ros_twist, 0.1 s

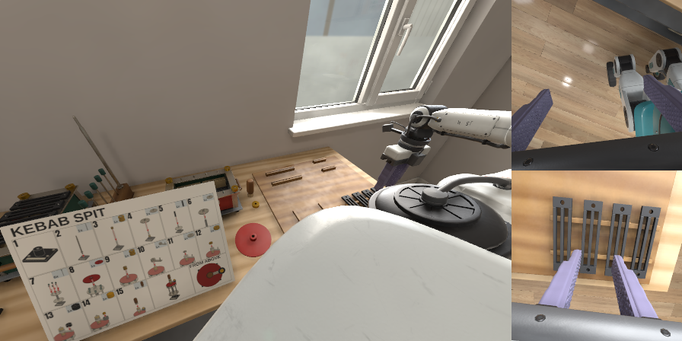R 33 -725 130, 1 1 -100, -58 -81 -1, 43. L 248 279 365, 0 0 -100, 0 -100 0, 128. Base. Head -52 38. Camera 123 -68 560, 49 -62 -61, -79 -61 0

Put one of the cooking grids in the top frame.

right_twist: {linear: {x: -0.079, y: -0.071, z: -0.115}, angular: {x: 0.02, y: 0.02, z: 0.06}}
right_gripper: {position: 0.043}
left_twist: {linear: {x: 0.000, y: 0.000, z: 0.000}, angular: {x: 0.00, y: 0.00, z: 0.00}}
left_gripper: {position: 0.128}
cmd_vel: {linear: {x: 0.000, y: 0.000}, angular: {z: 0.00}}
head: {pan: 0.00, tilt: 0.00}
